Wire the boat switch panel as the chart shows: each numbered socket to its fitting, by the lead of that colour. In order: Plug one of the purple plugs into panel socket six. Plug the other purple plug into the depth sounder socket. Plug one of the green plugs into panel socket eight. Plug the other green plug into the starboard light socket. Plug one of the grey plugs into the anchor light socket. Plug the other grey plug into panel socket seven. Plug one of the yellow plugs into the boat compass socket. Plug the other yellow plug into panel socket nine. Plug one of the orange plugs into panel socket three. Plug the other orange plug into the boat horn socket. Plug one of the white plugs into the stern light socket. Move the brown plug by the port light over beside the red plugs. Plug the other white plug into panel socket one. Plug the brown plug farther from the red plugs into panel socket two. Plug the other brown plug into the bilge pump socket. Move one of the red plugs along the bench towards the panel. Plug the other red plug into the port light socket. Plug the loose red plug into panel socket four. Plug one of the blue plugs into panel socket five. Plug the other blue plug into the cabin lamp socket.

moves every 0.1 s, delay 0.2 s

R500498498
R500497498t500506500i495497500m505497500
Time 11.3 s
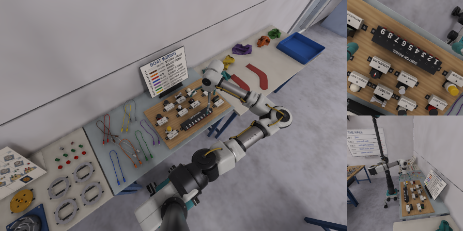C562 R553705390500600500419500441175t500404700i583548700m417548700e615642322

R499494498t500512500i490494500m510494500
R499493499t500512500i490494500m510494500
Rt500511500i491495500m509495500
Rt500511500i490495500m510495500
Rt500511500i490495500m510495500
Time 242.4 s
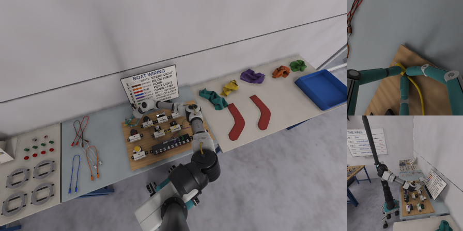C562 R403771374433571478567571522008t500486700i508504698m492503699e532696358

R500499499
hold
hold
hold
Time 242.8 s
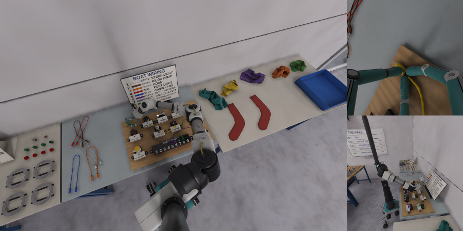C562 R403771374433571478567571522007t500488698i508504698m492504698e532696359

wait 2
R500498499
R500496499
R500493499
R499489498
R500486498
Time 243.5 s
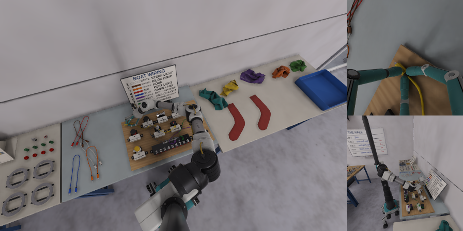C562 R403771375433571478567571522007t500488698i508504698m492504698e532696359

R500488498
hold
hold
hold
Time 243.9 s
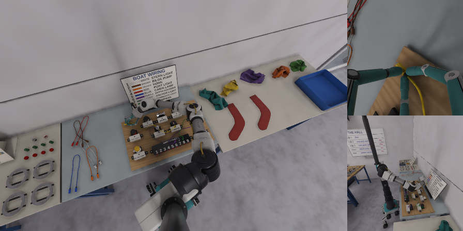C562 R403768375433571478567570522007t500488698i508504698m492504698e533694359

R499486499500499500500
R499473499501497498500
R498458499502492495500
R497450499504487491500
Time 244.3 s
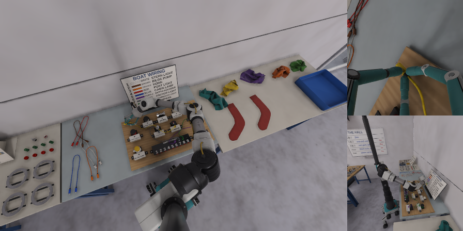C562 R403765374433571478567571523007t500488698i508504698m492504698e533694360

R496446500505483489500
R496444500506481487500
R497444499507481487500
R497443498508481488500
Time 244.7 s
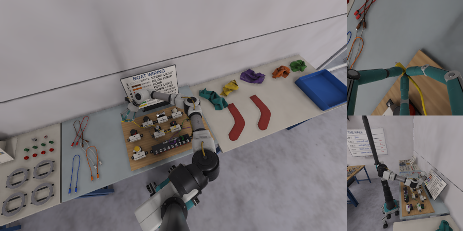C562 R403750374444578472569563536007t500488698i508504698m492504698e528683364

R498444498508481488500e463454502
R498445498509481489500
R499444499509481489500
R501445499510481490500
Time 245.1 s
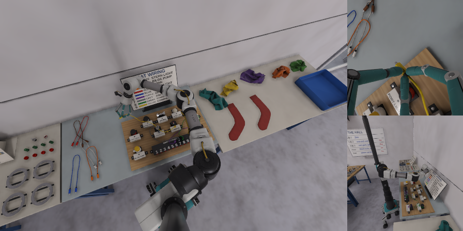C562 R404732374462587469567549556007t500488698i508504698m492504698e517668366

R504445499511481490500
R508446500511481491500
R513448501512481492500
R519452503512482492500
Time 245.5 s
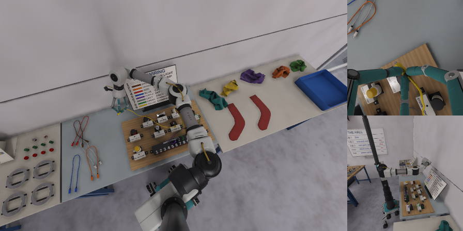C562 R405716375477593472558536573007t500488698i508504698m492504698e506653364

R528461505512481493500
R536471507512481494500
R544484509513481495500
R547494510513482495500
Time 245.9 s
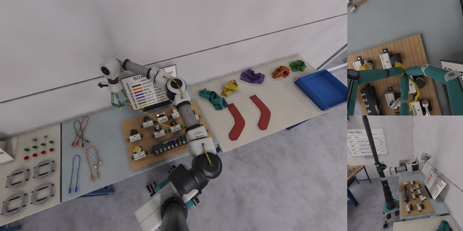C562 R414699377492598483541519589007t500488698i508504698m492504698e504641363

R547500510513483496500
R542502509511484496500
R529501506507489498500
R514500502504494498500
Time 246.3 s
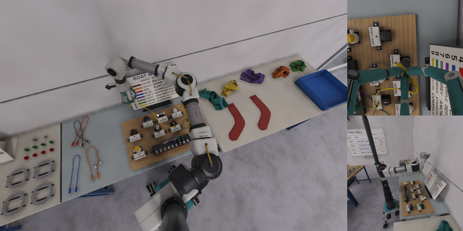C562 R430697382499600498521503598007t500488698i508504698m492504698e515636366

hold
R499499498
hold
hold
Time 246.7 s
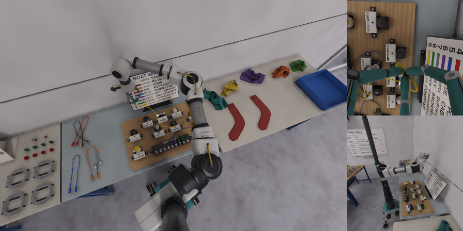C562 R435698384500600503514497599007t500488698i508504698m492504698e522635366

hold
B500500499
B496503492
B490511480
B483520465
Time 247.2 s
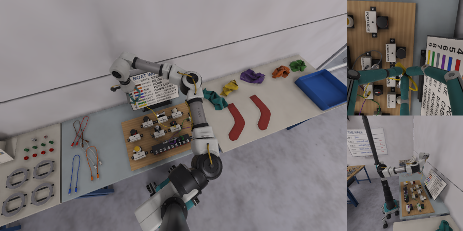C562 R435698384501600503514497599007t500488698i508504698m492504698e521635366

B478528451
B472535439
B468540431
B466542426
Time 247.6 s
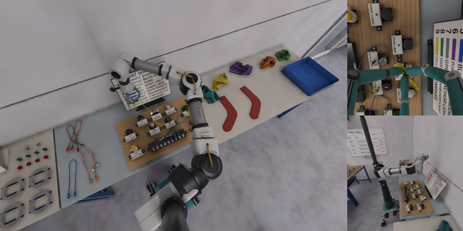C562 R433698382501600502514497599007t500488698i508504698m492504698e516634367

B466543423
B467542424
B469539429
B472534438
